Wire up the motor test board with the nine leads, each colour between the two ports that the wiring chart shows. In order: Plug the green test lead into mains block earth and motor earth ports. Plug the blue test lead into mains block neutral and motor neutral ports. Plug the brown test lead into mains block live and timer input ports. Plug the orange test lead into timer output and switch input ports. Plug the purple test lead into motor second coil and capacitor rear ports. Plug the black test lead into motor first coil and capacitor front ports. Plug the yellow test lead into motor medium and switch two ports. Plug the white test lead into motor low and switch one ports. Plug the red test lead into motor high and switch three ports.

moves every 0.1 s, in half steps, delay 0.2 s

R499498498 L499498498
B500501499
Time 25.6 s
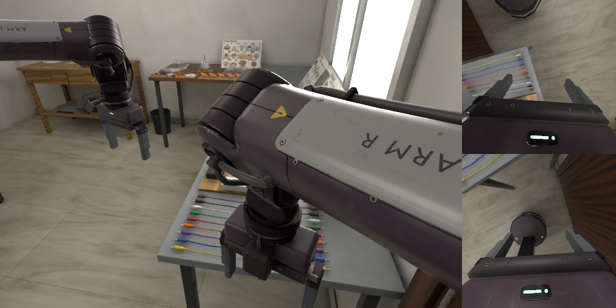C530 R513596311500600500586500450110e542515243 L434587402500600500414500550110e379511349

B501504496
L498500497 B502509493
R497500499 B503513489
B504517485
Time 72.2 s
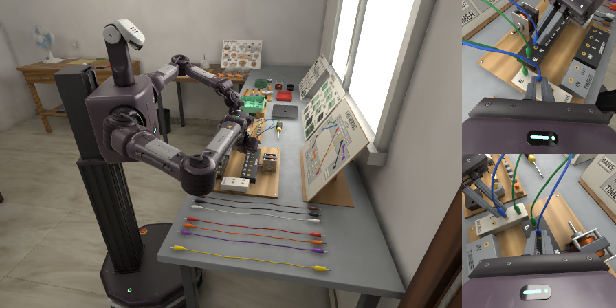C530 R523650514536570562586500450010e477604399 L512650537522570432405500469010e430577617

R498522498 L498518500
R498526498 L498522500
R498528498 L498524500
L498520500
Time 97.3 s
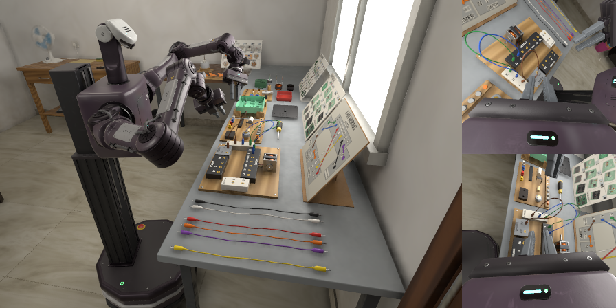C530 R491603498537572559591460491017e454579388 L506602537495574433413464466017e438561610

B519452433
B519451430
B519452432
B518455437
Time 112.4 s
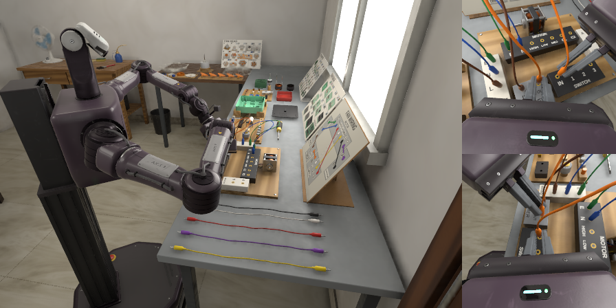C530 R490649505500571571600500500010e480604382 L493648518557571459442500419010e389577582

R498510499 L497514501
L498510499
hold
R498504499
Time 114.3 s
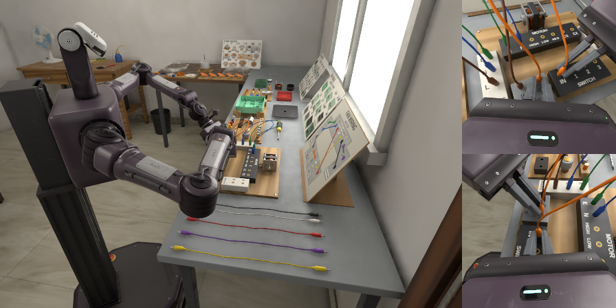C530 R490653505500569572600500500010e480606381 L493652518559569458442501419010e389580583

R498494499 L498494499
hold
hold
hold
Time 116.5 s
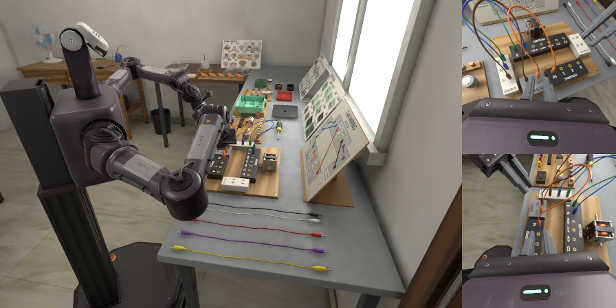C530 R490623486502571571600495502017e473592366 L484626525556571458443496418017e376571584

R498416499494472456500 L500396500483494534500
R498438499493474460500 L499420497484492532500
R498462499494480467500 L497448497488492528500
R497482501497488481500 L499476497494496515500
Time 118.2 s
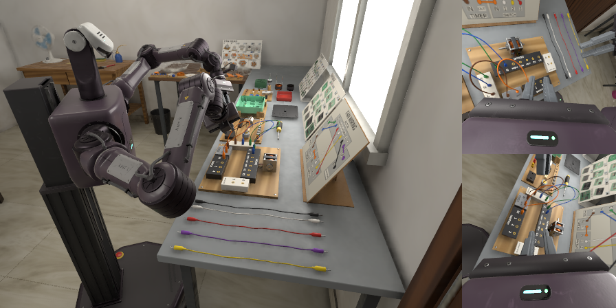C530 R500603459526572565592460508017e462584350 L502602500526578443437469429017e415559572

B513493424
B513493423
R498500500 B513493423
B513493425
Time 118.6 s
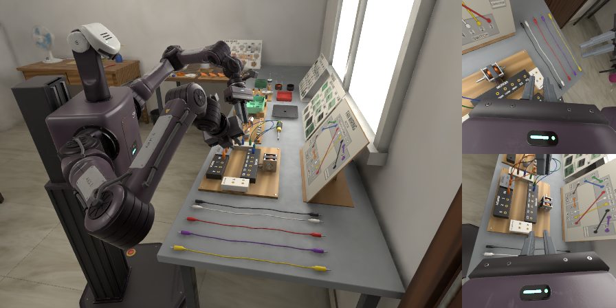C530 R504603433538571559591460489017e442584332 L514602472514578439424469443017e447559559

B512494430
B511495435
B510495441
B509495449
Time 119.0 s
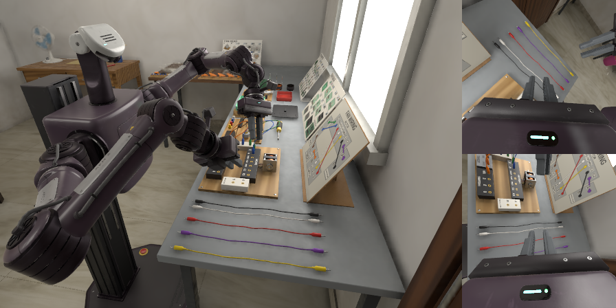C530 R503603404550571549586460469017e420584319 L521602439500578438413469461017e475559540

B507496459
B505497468
B503499479
B502500490
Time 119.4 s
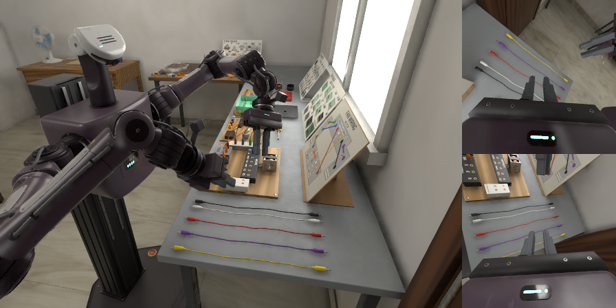C530 R498603385557571541581460457017e405584314 L521602417491578439408469474017e489559525

hold
hold
hold
hold
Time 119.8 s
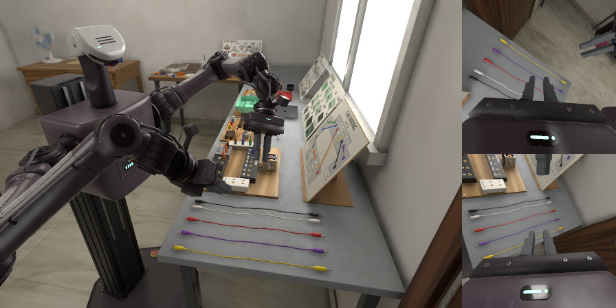C530 R497603382558571539580460454017e403584313 L521602413489578439408469477017e491559523

R500498496492492491504 L496498502503496507504
R503498492483482481500 L495498504509492516500
R507500486476474476500 L492500508512490523500
R512500484469470470500 L488500507515486528500
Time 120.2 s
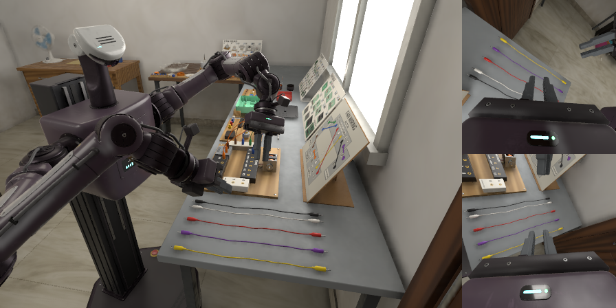C530 R497603381560570539579452462017e402584313 L521602414486579441411464473017e491558521

R520500480466470467500 L483500510517484530500
R526500475464472468500 L477498512519486529500
R539508474462472469500 L464500513521484528500
R551518473461472471500 L454506514524484529500
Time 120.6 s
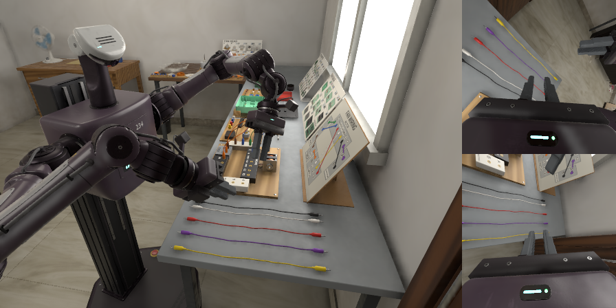C530 R501604377567565537572431490017e398586312 L518602415476582448422452460021e492556516

R568528475459474472500 L438518514525484528500
R584536476457476473500 L427530513525482528500e502502495
R596546484455476476500e558508512 L414542509527482527500e504504498
R602554492454478479500 L405548503527482527500e512518493
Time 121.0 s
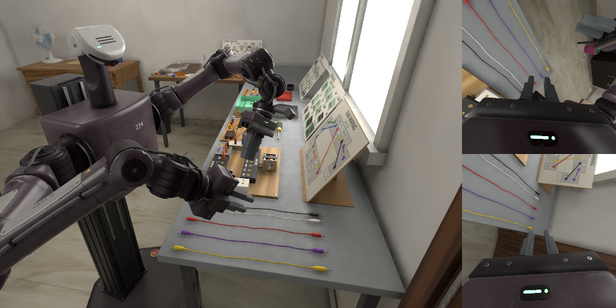C530 R514609371573560533554420527021e403589313 L507605418464583459440445442021e493556514

R604558502454480481500 L401556493529482526500
R604562513456482484500 L402562486530482524500
R600564524456482489500 L407566478529482522500
R594568535453482492500 L412570469532482523500
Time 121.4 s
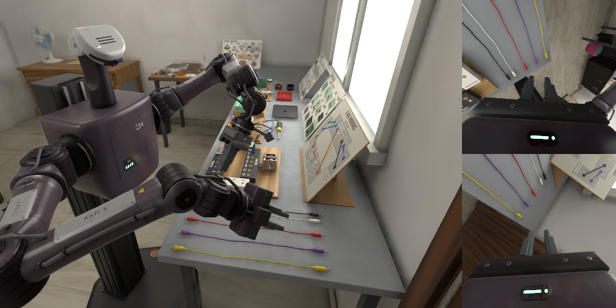C530 R537621370577558525534428561021e420591319 L486616417452583471460450423021e497561511

R583570544449482494500 L422576462534482522500
R571570547448480497500 L433578457536482521500
R552568545449480503500e580490572 L448576462538482521500
R534562537450480507500e565484572 L464570468539482518500
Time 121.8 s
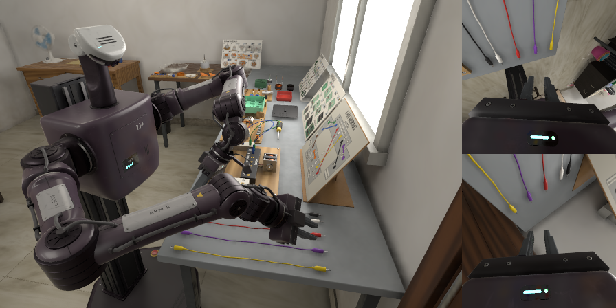C530 R557637377577562515520454587021e440592332 L468633409441579484480466408021e503571495

R519548524455480507500 L480556480534484513500
R506538513462484508500 L490546493529488511500
R500532504473488508500 L496540500520492506500
R497528503483492505500 L497532499512494503500
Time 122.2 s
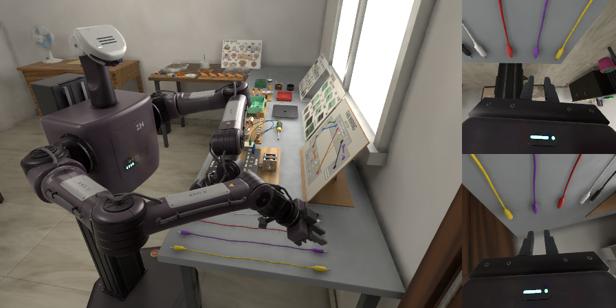C530 R565650384573568503507489599021e450589344 L462647403432573498494491401021e504579479

R496516502 L500518500507496501500
hold
hold
L496500502
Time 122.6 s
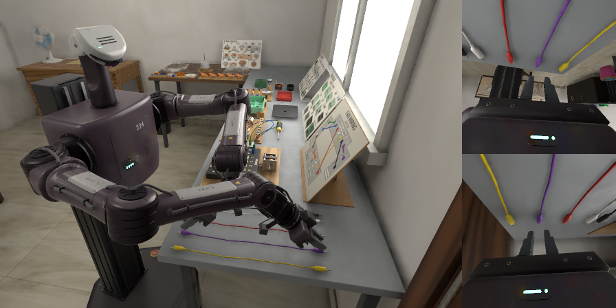C530 R565655384571571499502500600021e452589347 L462653403429571501498501400021e503581476

R498500501 L497502503
R498510505497500499500 L497514503
R495520509 L496528506498502501500
R497524508 L496534506e502512495
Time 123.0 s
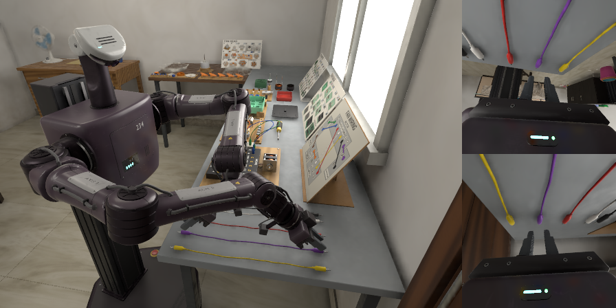C530 R565656384571571499502500600021e452590347 L462654403429571501498500400021e504582476

R498524505 L497534503e501510493
R496520502 L496528502
R496514502 L496520502
R498506501 L498510501
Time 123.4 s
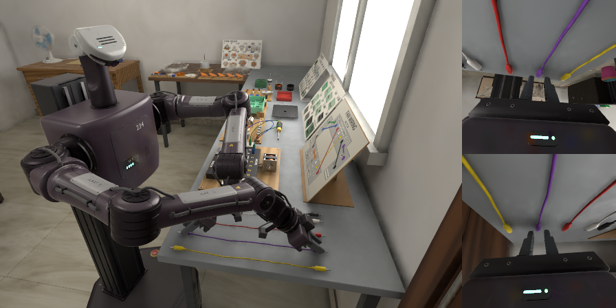C530 R564661386571571498502501600021e453593348 L461661404429570502497500400021e504585475

hold
hold
R497498499500500500479 L498502501499500498479
hold
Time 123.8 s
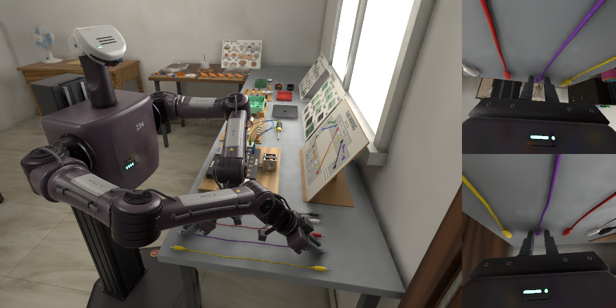C530 R564663386571570498502501600021e453593348 L461663404429570502497500400021e504585475

R498498501
hold
hold
hold
L497502499500500500500
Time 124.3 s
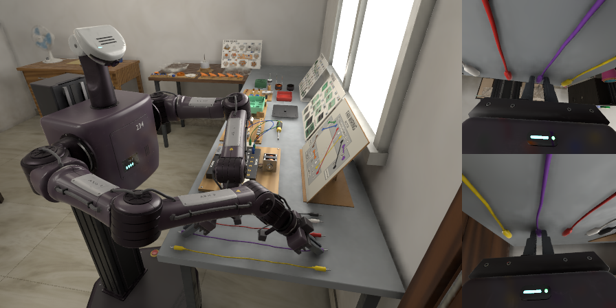C530 R564663386571571498502501600010e453593348 L461663404429571501498499400011e504585475

hold
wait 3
R497498497
hold
hold
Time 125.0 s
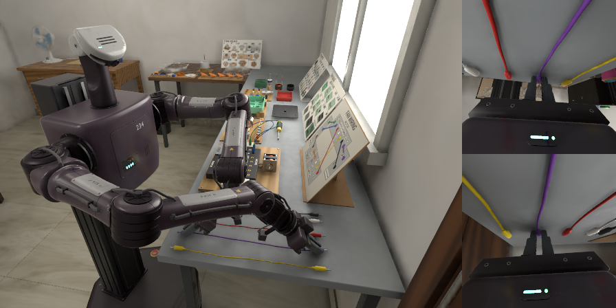C530 R564663386571571498502501600010e453593348 L461663404429571502497500400010e504585475

hold
R498476501511504500500 L498478501488500499500
R496454500524510500500 L499454503474502496500
R485442496536516502500 L504440514462504493500
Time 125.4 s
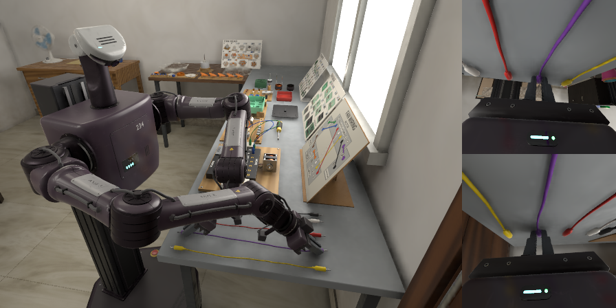C530 R564661385571570499503497600010e452593347 L461661404429571499497496400010e504585477

R474440496545522504500 L509438525452504491500
R460436494551524506500 L517432534449506488500
R448434490552524508500 L526428543450506485500
R434428490552524510500 L534424548453506483500
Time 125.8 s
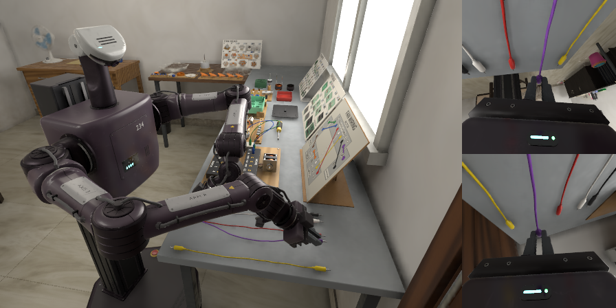C530 R559648384570571512519466592010e445592338 L464648409435573477492464407010e504582501

R422424493552522514500 L540420552456508480500e459482616
R411422497549522518500 L550418554457508477500e448482606
R404422505548524520500 L558418553460508474500e445486594
R403424512547524523500 L563422549465510474500
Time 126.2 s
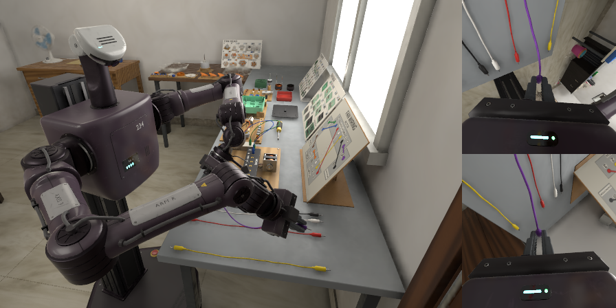C530 R543631382566570527539437568010e433592326 L474630420445570455480436426010e495579528

R403424519546524526500 L568424544468510472500
R407430526545524528500 L572430538472512471500
R414434533544524531500e474482485 L572436534476512469500
R424442540541524534500 L569444527480514469500
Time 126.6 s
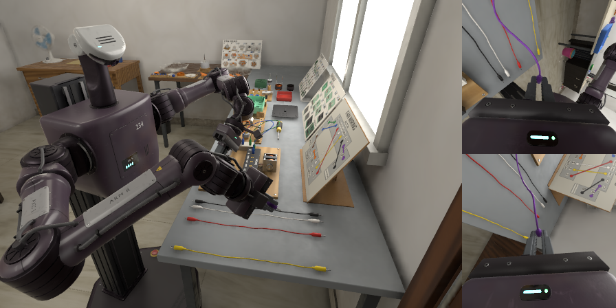C530 R520613387559570541564429529010e423590320 L490612431457568440456426448010e484577542

R434448544539524535500e496474500 L562450523482516469500
R448458547538524536500e504474505 L556462519484516468500
R460466548537524539500e510472507 L551474517488516468500
R472476550535524539500e516474511 L543484514490520467500
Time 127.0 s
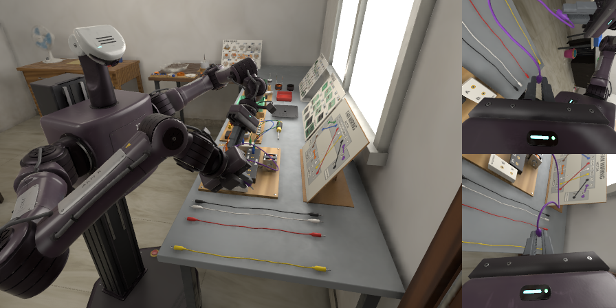C530 R508604394550571550582443500010e420585319 L503603436466568435437432463010e482574543

R483486545531526541500 L535492511491522469500
R490496542529526542500e526490515 L527498508493522468500
R496498537527526543500e524486514 L522498506494522467500
R498498531525526542500 L513498505496522471500
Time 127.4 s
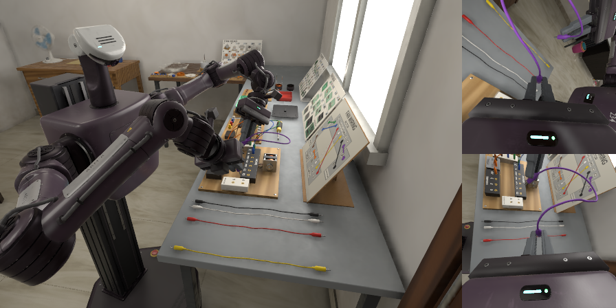C530 R504600405538572558592474472010e424581322 L512601439472571436417448479010e483571541

R501498526521524539500 L509498505497522473500
R501500522516520532500e522496514 L506500504497520477500
R502500514511516526500e511482510 L503500503499516483500
R499498507506510513500 L498498501500508489500
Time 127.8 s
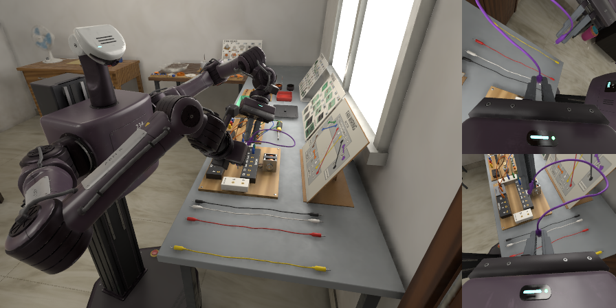C530 R504601411528572564588507454010e430579325 L515601440476575438406466495010e483569540

hold
hold
hold
hold
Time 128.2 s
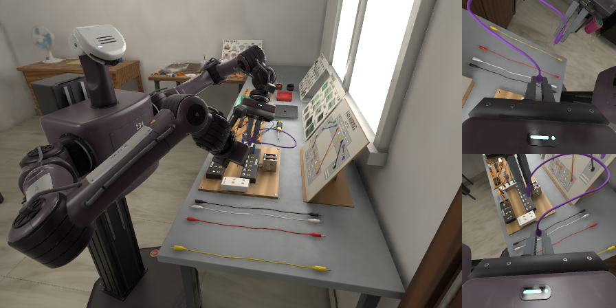C530 R504600412526572564586513450010e430578325 L515601440478576438404471498010e483569540

hold
hold
B499503500
B497513500
B494527499
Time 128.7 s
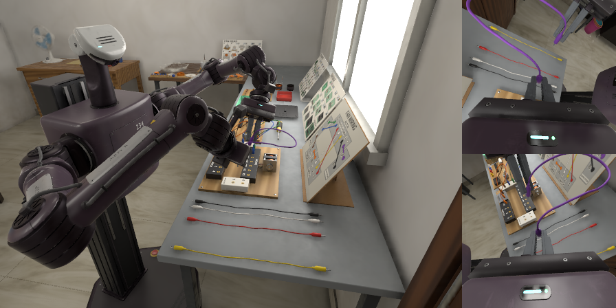C530 R505600412526572565586513450010e430578326 L515601441478576438405470498010e483569541

R500498511 B491540499
B489548499
L500500509498500501500 B488551499
B489550499
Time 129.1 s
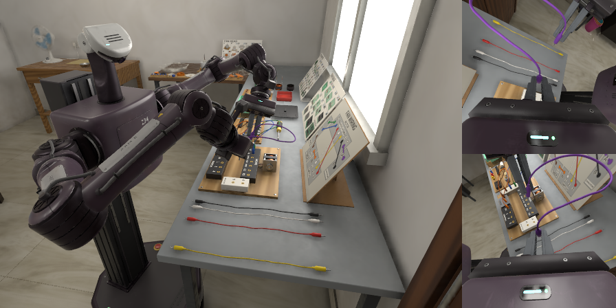C530 R507600428527572564586513450010e433578342 L517601456478576439405470498010e485569557

L497498493 B490545499
B492535499
B495522500
L495498494 B498509500
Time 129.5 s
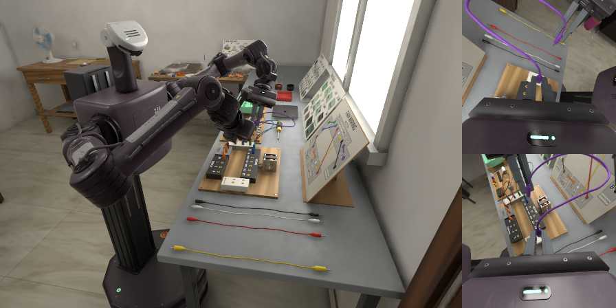C530 R511600448527572564585513450010e435578362 L521601477477575438405470499010e489568576

hold
hold
hold
hold
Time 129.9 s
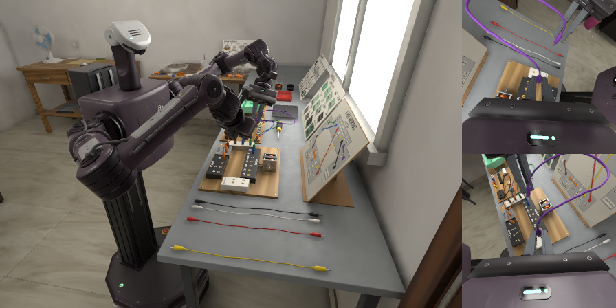C530 R511600449527572564585513450010e435578364 L521601477477576439405470499010e490568578

hold
hold
hold
hold
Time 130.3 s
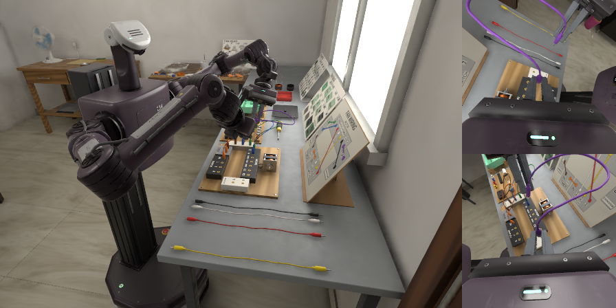C530 R511600450527572564585513450010e436578364 L521601479477575438405470499010e490569579

R495532504 L493530494
R495568513499500498500 L489568490498500496500
R496594526497500493500 L483596481491500480500
R493606534495500485500 L476608476484500465500
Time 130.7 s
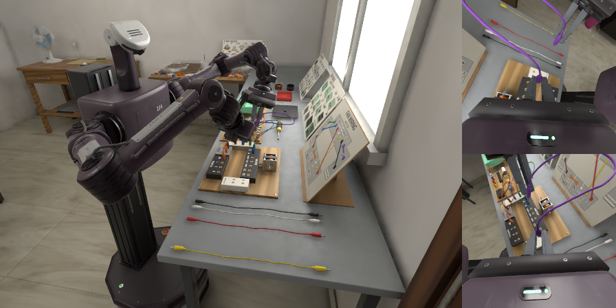C530 R510608451527572564585513450010e436582363 L520608477478575438404471499010e490572580

R490608531494500483500 L475606478483498462500
R491598519495500485500e489546494 L481594487485498467500
R495580509 L490578493491500480500
R498558501498500496500 L497558497496500491500
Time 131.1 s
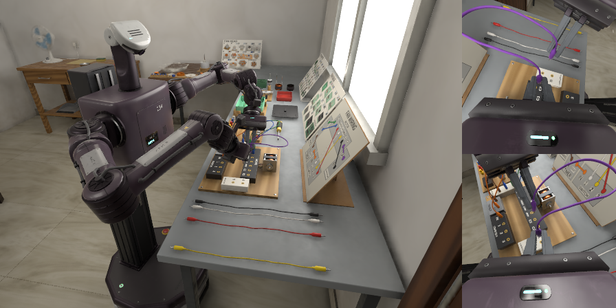C530 R509631458535571561586501450010e434593362 L516631473497572430400496501010e483583588

R499532498 L497532499
L498508501
hold
hold
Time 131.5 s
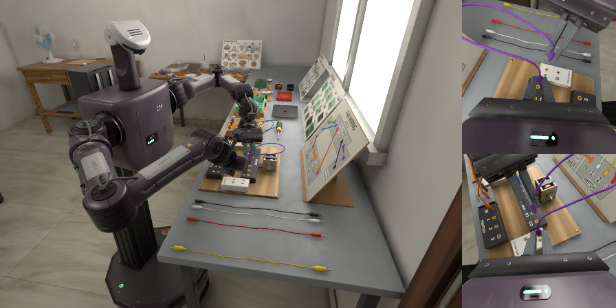C530 R510639458536571561586500450010e434597362 L516639473499570429400500501010e482585589

hold
hold
L499500498
L498498496
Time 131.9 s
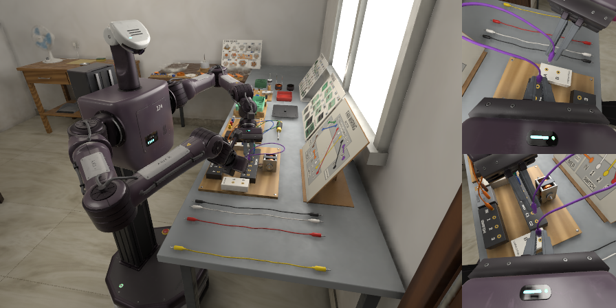C530 R510639458536571561586500450010e434597362 L516639473499570429400500501010e482585589

hold
hold
hold
hold
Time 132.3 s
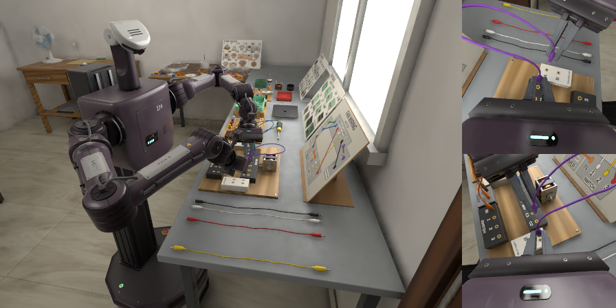C530 R510639458536571561586500450010e434597362 L516639472499571429400500501010e482585589

R497518499 L497518503
R498536501 L497536503
R498536501 L499536503
R497526499 L498526501
R497518499 L496518500
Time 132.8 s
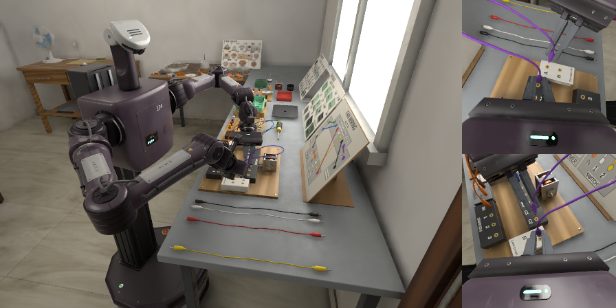C530 R510645458536571561586500450010e433600362 L516645473499570429400500501010e482587589

R497514499 L496512500
R497510499 L497510499
R497510499 L497510499
R497510499 L497510499
